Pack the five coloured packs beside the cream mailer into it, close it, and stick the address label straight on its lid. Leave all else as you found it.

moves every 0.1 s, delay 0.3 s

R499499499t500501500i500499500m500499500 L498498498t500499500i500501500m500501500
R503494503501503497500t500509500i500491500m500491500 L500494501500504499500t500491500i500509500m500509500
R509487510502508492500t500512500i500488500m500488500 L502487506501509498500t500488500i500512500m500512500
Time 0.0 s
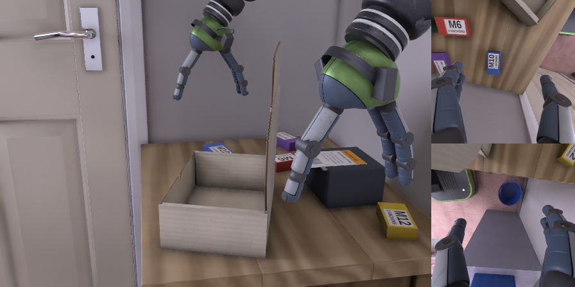C520 R540550366500600500592500539126t500425646i512574647m488574647e487465330 L497551484500600500408500461126t500575645i512426647m488426647e454450446

R516478518502514490500t500506500i500498500m500498500 L504479511502515497500t500495500i500501500m500501500
R522470525500518491500t500509502i500494501m500494501 L505471515503520496500t500491502i500507501m500507501
R525464529499521492500t500502499i500497499m500497499 L505466516503523495500t500497500i500504500m500504500
R526461531500522491500t500509501i500493501m500493501 L505464517503524495500t500491501i500507501m500507501
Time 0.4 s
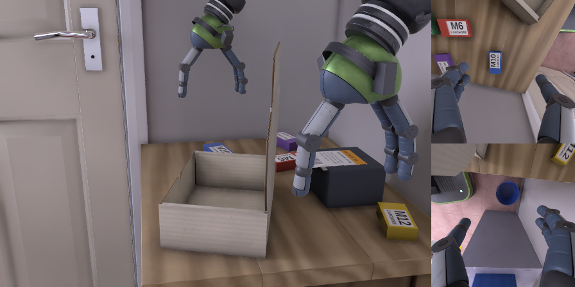C520 R543547369506600501594494532111t500435646i512564647m488564647e485466329 L498548486501600500405502468113t500565646i512435647m488435647e452453444

R525460531501522490500t500521501i500485502m500485502 L504463516504525494500t500479501i500515502m500515502
R524459531501522489500t500502500i500498500m500498500 L503462516504525494500t500498500i500502500m500502500
R523458529502523489500t500491498i500504498m500504498 L501461515504525494500t500508498i500496498m500496498
R522457528502523488500i500508498m500508498 L501460515504525494500t500513498
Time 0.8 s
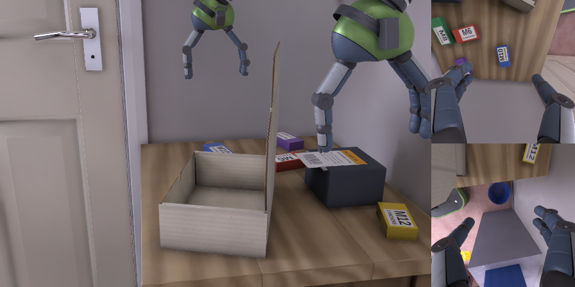C520 R551536379516599498598485510092t500447647i512557648m488557648e489462333 L500538492508600502401508494093t500554647i512443648m488443648e446459440

R519460525502521489500 L501463513504523494500
R516465522502518491500 L501468511504520495500
R511474515502513493500 L500477508503514497500
hold
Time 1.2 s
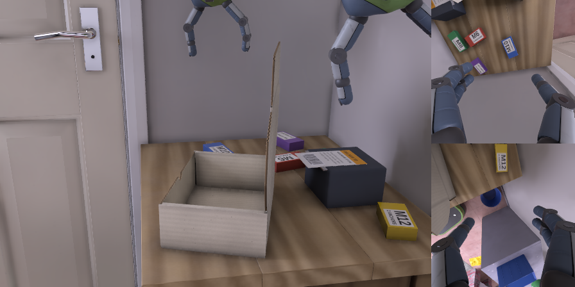C520 R559522389528596494594471483104t500438646i512560647m488560647e490459337 L501524498516599504404515524105t500562646i512440647m488440647e441464437

L500493501501504499500
R500497500
hold
R499499499500500500500
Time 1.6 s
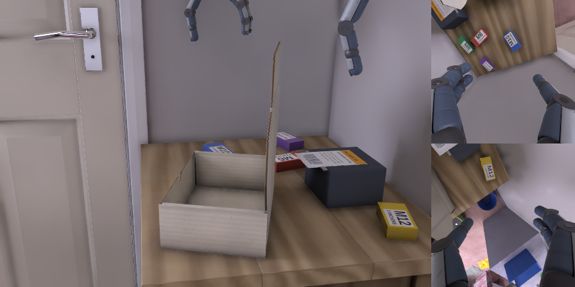C520 R561517392532595493591467475105t500438645i512561647m488561647e490458339 L501520499518598504407516533105t500562646i512439646m488439646e440465437

hold
hold
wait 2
R499499497 L499498498
hold
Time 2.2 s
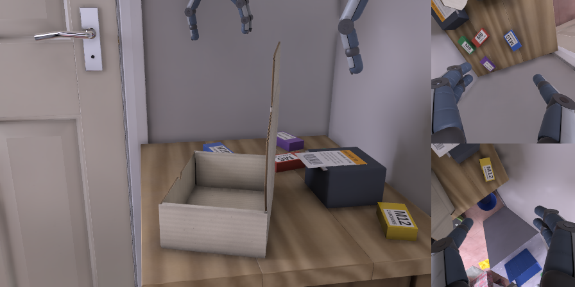C520 R561517392532595493591467474105t500438645i512561647m488561647e490458339 L501520499519598504407516534105t500562646i512439646m488439646e439465437

hold
hold
L499499498
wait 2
B500501499
B502508492
B505520481
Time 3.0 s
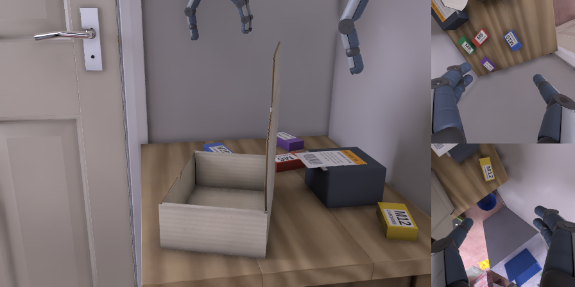C520 R561517392532595493591467474105t500438645i512561647m488561647e490458339 L501520499519598504407516534105t500562646i512439646m488439646e439465436

R499499501 B508533469
B510543460
B512550453
B513554450
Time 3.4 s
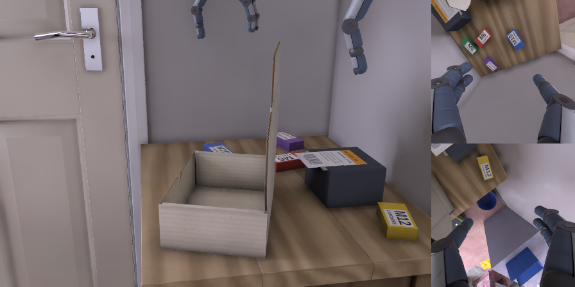C520 R563517390531595491589468468105t500438645i512561647m488561647e489458342 L510519500519598503410516540105t500562646i512439646m488439646e443465442

B513553451
R499499497 B512547455
B510538462
B507527473
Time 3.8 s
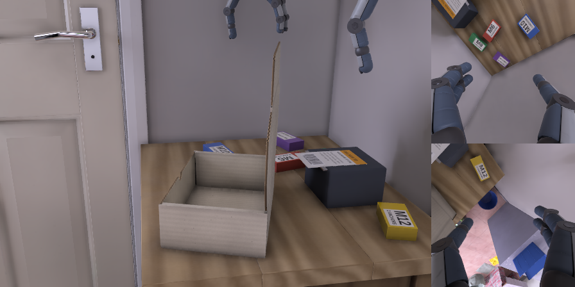C520 R565517391530594486583467456105t500438645i512561647m488561647e484458352 L529520508519598499417517553105t500562646i512439646m488439646e454465458

L498497495 B504515485
hold
hold
hold
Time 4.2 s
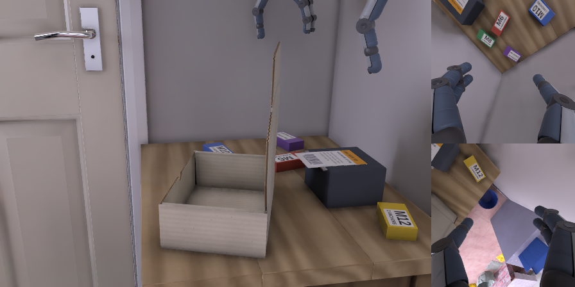C520 R566517389528595484580467450105t500438645i512561647m488561647e483458357 L539520509519598498420516558105t500562646i512439646m488439646e461466465

hold
hold
hold
hold
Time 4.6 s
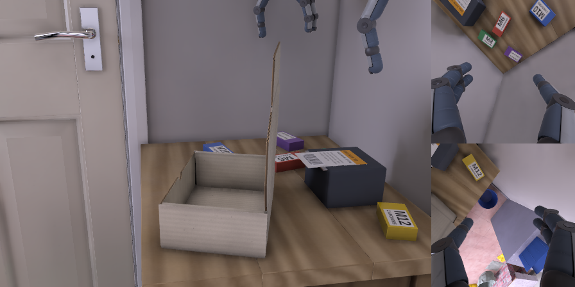C520 R566516388529595484580467450105t500438645i512561647m488561647e483458357 L538519507519598499421516558105t500562646i512439646m488439646e461466465

hold
hold
hold
R499500498 L499500499
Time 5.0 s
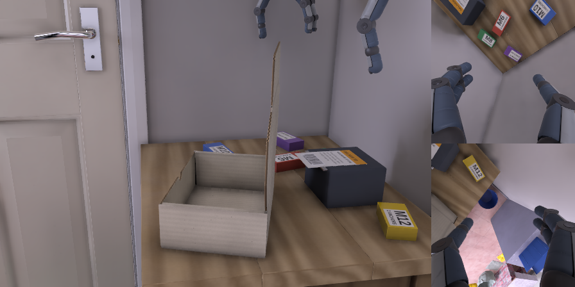C520 R566517389528594484580467450105t500438645i512561647m488561647e483458358 L538520509519598498420516558105t500562646i512439646m488439646e461465466

R499504499e503502501 L499504499e503503501
R499509500e503508501 L499509500e503508501
R499516500e502515501 L499516499e502516501
R499522499e502521501 L499521499e502521501
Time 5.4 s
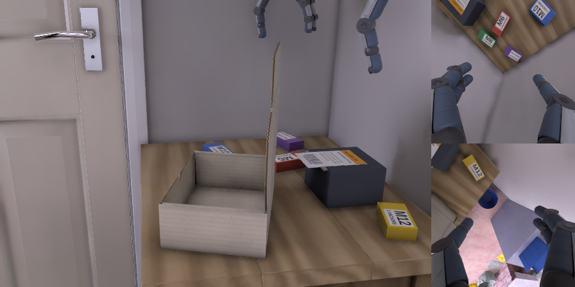C520 R566517389529595484580467450105t500438645i512561647m488561647e483458358 L538520508519598498420516558105t500562646i512439646m488439646e461466466

R499528499e502524501 L499527499e502525501
R499533499e502526501 L499533499e502527501
R499532499e502527501 L499532499e502527501
R499531499e502527501 L499531499e502527501
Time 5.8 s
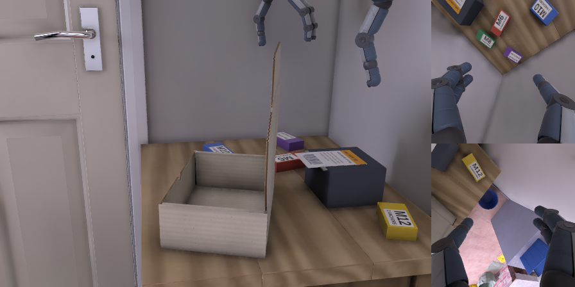C520 R566523389529595484580467450105t500438645i512561647m488561647e483465358 L538527508519598498420516558105t500562646i512439646m488439646e461472466

R499528499e502527500 L499527499e502527501
R498528499e502527500 L499527499e502527500
R498528499e502527500 L499527499e502527501
R498529499e502527501 L499529499e502527501
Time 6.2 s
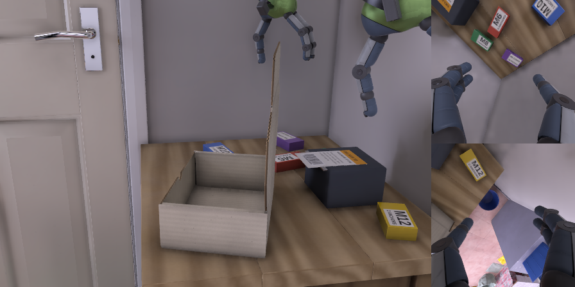C520 R566535389529594484580467450105t500438645i512561647m488561647e483474358 L538538508519598498420516558105t500562646i512439646m488439646e461481466

R499527499e503526501 L499528499e502527501
R499528499e503526501 L499528499e502527501
R499526499e503526501 L499526499e502527501
R499527499e502526500 L499527499e502527501
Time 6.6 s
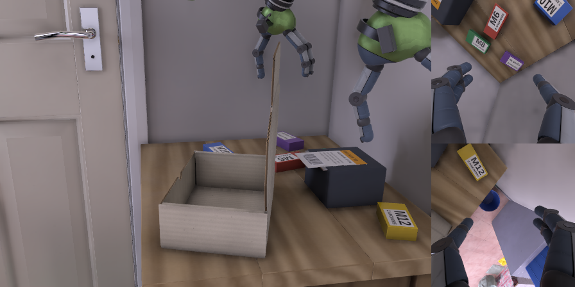C520 R566543389528595484580467450105t500438645i512561647m488561647e483483358 L538546508519598498420516558105t500562646i512439646m488439646e461490466

R499526499e502526500 L499526499e502527501
R499527499e502526500 L499526499e502527501
R499528499e502526500 L499527499e502527501
R499528499e502526501 L499527499e502527501
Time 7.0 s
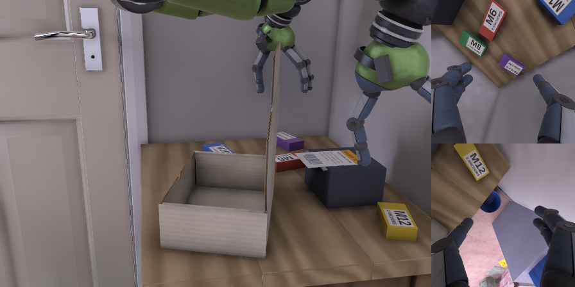C520 R566553389528595484580467450105t500438645i512561647m488561647e483492358 L538556508519598498420516558105t500562646i512439646m488439646e461499466

R499528499e502526501 L499527499e502527501
R499527499e502526501 L499527499e502527501
R499527499e502526500 L499527499e502527501
R499526499e502527500 L499526500e502527501
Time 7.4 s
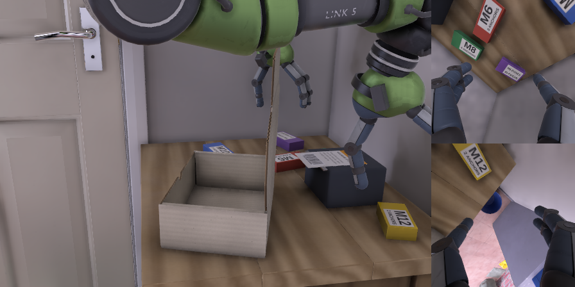C520 R566561389528595484580467450105t500438645i512561647m488561647e483501358 L538564508519598498420516558105t500562646i512439646m488439646e461508466

R499524499e502527500 L499524500e502527501
R499521499e502527500 L499520500e502527501
R499515499e502520501 L499515499e502520500
hold
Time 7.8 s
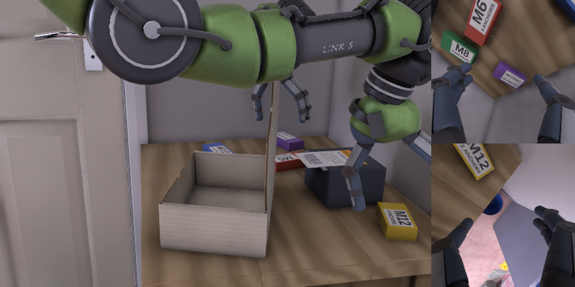C520 R566569389529595484580467450105t500438645i512561647m488561647e483510358 L538573508519598498420516558105t500562646i512439646m488439646e461517466

hold
hold
hold
R501501504502505500500 L501499503502505501500
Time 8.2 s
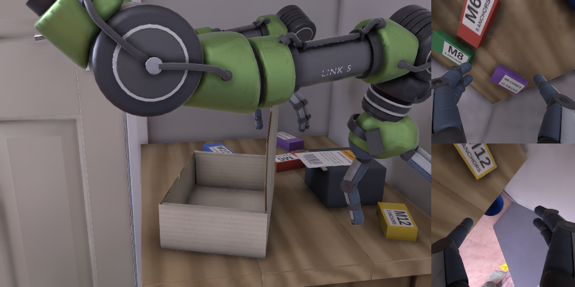C520 R566573389529595484580467450105t500438645i512561647m488561647e483515358 L538576508519598499420516558105t500562646i512439646m488439646e461522466

R503500508504511500500 L504498507504510501500
R505500513506517500500 L507496512507516502500
R506499516507521499500 L509495516509520502500
R507499518508523499500 L511494517510522502500
R507499519509524499500 L511493518510522502500
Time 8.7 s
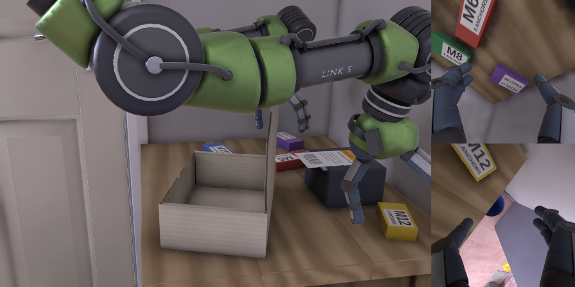C520 R567573390527595484577469444105t500438645i512561647m488561647e484514358 L539576510518598500424514563105t500562646i512439646m488439646e462522466

R508499520509524500500 L509494518509520502500
R508500520509524500500 L506495517507516502500
R508499519509524500500 L503497512505511501500
R508499519509524499500
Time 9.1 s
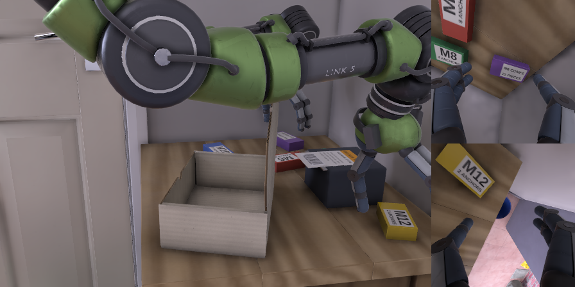C520 R569573396524596486560474425105t500438645i512561647m488561647e485512359 L542575516516599505441505580105t500562646i512439646m488439646e463521466

R507498518509524499500
R508498519509524499500
R507499519509524500500 L499499499500500500500
R508500520509524500500
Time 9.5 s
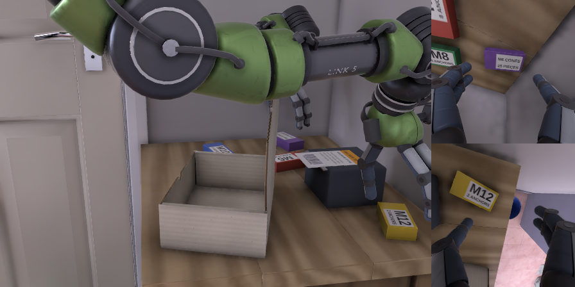C520 R572573403521597489538482409105t500438645i512561647m488561647e486511360 L544574519515598508451500587105t500562646i512439646m488439646e463521466

R507500520509524500500
R507500521509524499500
R506501519508521499500
R505501516506517499500
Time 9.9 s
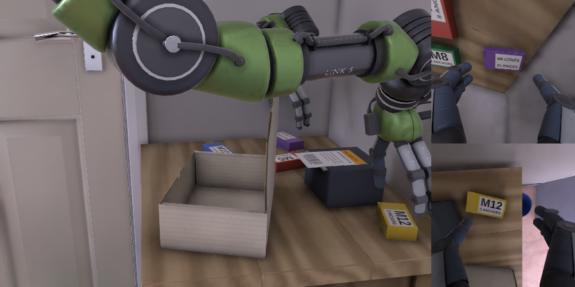C520 R574573410518598494509492401105t500438645i512561647m488561647e487510362 L544574520515598508451500587105t500562646i512439646m488439646e463521466

R503500510504511499500
hold
hold
hold
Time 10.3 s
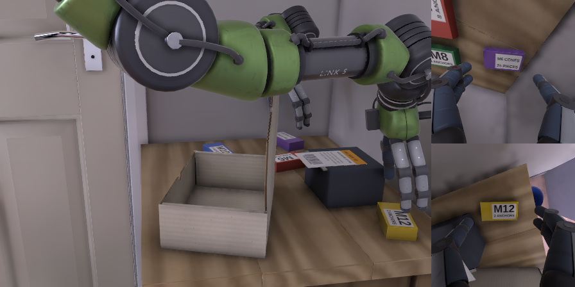C520 R576574416517599497490498400105t500438645i512561647m488561647e486510364 L544574520515598508451500587105t500562646i512439646m488439646e463521466

hold
L499510499t500497500i500503500m500503500
L499521499i500503501m500503501
L499529499i500502500m500502500
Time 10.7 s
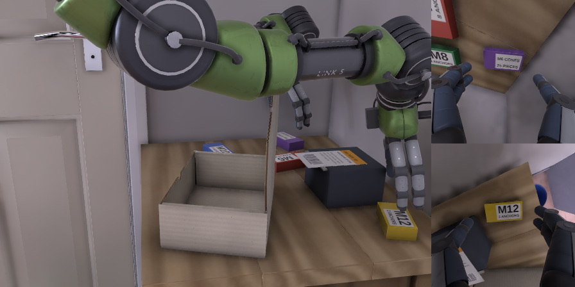C520 R576574417517598498487500401105t500438645i512561647m488561647e486510364 L544574520515598508451500587105t500562646i512439646m488439646e463521466

L499531499t500498500i500503500m500503500
L499529499t500498500
L499526499t500490500i500510500m500510500
L499517499t500492500i500505500m500505500
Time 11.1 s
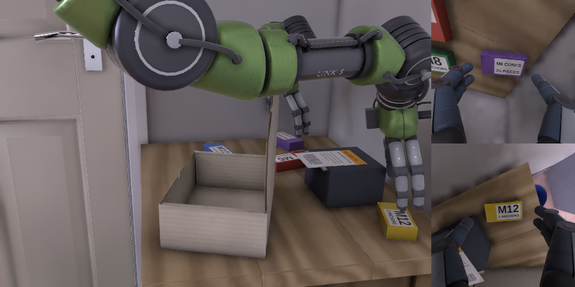C520 R576574417517598498487500401105t500438645i512561647m488561647e486510364 L544582520515599508451500587099t500559646i512443647m488443647e464520467

L499509499t500497500i500503500m500503500
Lt500495500i500505500m500505500
Lt500492500i500508500m500508500
hold
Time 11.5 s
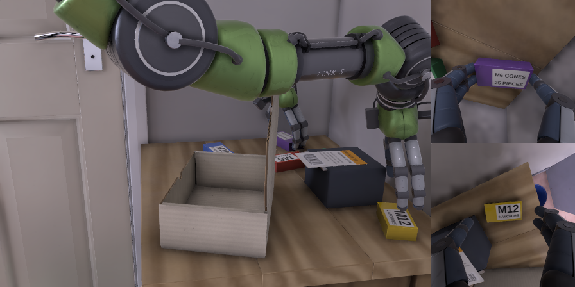C520 R576574417517598498487500401105t500438645i512561647m488561647e486510364 L544589520515599508451500587086t500552646i512448647m488448647e465520467

Lt500489500i500510500m500510500
hold
Lt500489500
L499497499
L498485498500501500500
L496471494500502500500
L487465479500505500500
L476467462500509500500
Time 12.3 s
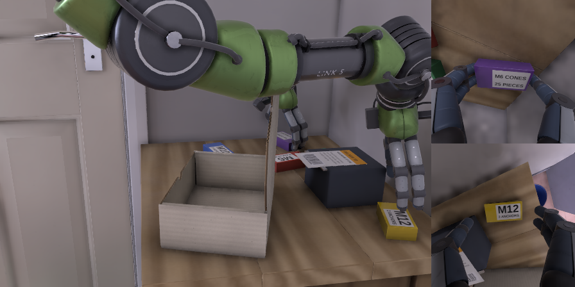C520 R577574417517598498487500401105t500438645i512561647m488561647e486510364 L544587519515599508451500587082t500550645i512451646m488451646e464520467

L465473450500512500500
L459477445500514500500
L456480444500514500500
L456481443500515500500
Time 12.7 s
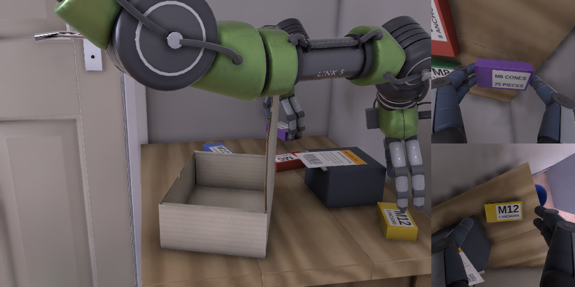C520 R576574417517598498487500401105t500438645i512561647m488561647e486510364 L538579510516598507458500591082t500550645i512451646m488451646e455527461

L458481441500515500500
L462481439500515500500
L467480437500514500500
L473481434500514500500
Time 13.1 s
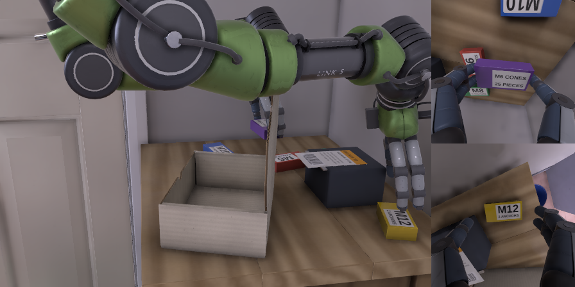C520 R576574417517598498487500401105t500438645i512561647m488561647e486510364 L525572492517598505473500596082t500550645i512451646m488451646e438535452

L479482432499514500500
L484485430499514501500
L488489428499514501500
L490493427500513500500
